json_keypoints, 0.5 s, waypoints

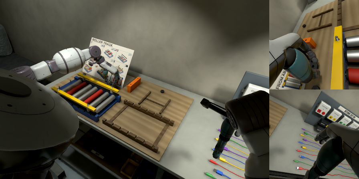R 636 -256 320, 0 0 -100, 100 0 0, 119, tips 21 -14 152, 30 130 154, 6 130 155. L 770 560 78, 0 0 -100, -71 71 0, 19, tips 22 -37 153, 30 -77 154, 6 -77 154. Base. Camera 128 -288 795, 59 55 -59, 72 -70 6
{"right": {"points": [635.5, -256.1, 439.7, 566.0, -256.1, 319.7, 705.0, -256.2, 319.7], "thumb": [21.3, -13.6, 151.9], "index": [29.9, 129.6, 153.6], "middle": [5.8, 130.2, 154.5]}, "left": {"points": [770.7, 561.1, 197.8, 756.6, 574.3, 77.7, 784.1, 546.7, 77.8], "thumb": [21.9, -37.3, 152.7], "index": [30.1, -76.7, 154.3], "middle": [5.8, -76.6, 153.9]}, "base": [0.0, 0.0, 0.000]}

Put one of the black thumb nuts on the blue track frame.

{"right": {"points": [635.1, -256.3, 439.8, 565.7, -256.3, 319.8, 704.7, -256.4, 319.8], "thumb": [21.2, -13.5, 151.9]}, "left": {"points": [720.8, 491.7, 270.7, 710.2, 498.5, 150.8, 728.8, 484.7, 150.6], "thumb": [22.9, -59.4, 145.8], "index": [29.0, -61.6, 149.3], "middle": [6.6, -68.5, 151.0]}, "base": [-0.1, 0.1, 0.000]}
